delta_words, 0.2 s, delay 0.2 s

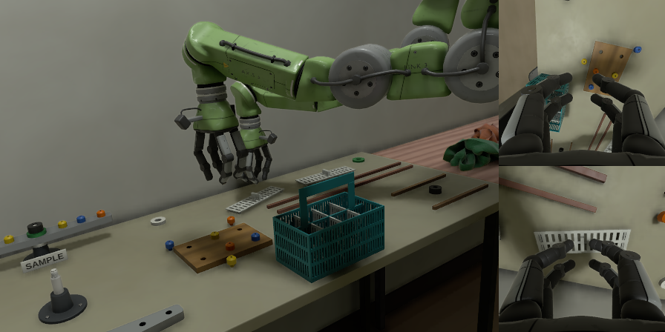R -19 409 1233, 1 100 -1, -66 0 -75, 22, tips 18 -19 147, 18 19 147, -18 19 147, -18 -19 147. L -80 273 862, 3 100 -4, -67 4 74, 29, tips 18 23 147, 18 -22 147, -18 -23 146, -18 23 147. Base. Camera 488, -3 29 96, 100 9 0

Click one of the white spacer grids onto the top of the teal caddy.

R left 1 down 21 tipaway 0 open 1t500500500i500500500m500500500r500500500 L right 0 close 1t500500500i500500500m500499500r500500500 B500500500
